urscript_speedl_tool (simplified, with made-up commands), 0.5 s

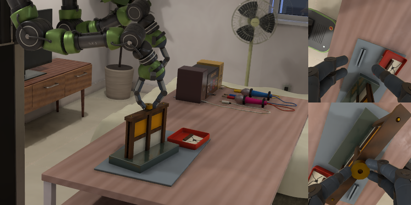R 13 494 1668, -3 100 0, -99 -2 -16, 22, tips 0 -21 145, 12 18 146, -12 19 147. L 24 441 1982, 0 100 0, 99 0 -12, 40, tips 0 29 146, 12 -28 147, -12 -28 146. Base. Camera 700, 2 28 96, 100 -6 0

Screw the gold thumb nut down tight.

right: speedl(in_tool([0.001, -0.001, -0.001, -0.01, 0.00, 0.16]), a=5)
right: rq_move(191)
right: set_thumb([0.000, -0.035, 0.009])
right: set_index([0.000, 0.026, 0.005])
right: set_middle([0.000, 0.031, 0.007])
left: speedl(in_tool([0.000, 0.000, 0.000, 0.00, 0.00, 0.00]), a=5)
left: rq_move(176)
left: set_thumb([0.000, 0.000, 0.000])
left: set_index([0.000, 0.000, 0.000])
left: set_middle([0.000, 0.000, 0.000])
set_base([0.000, 0.000, 0.000])
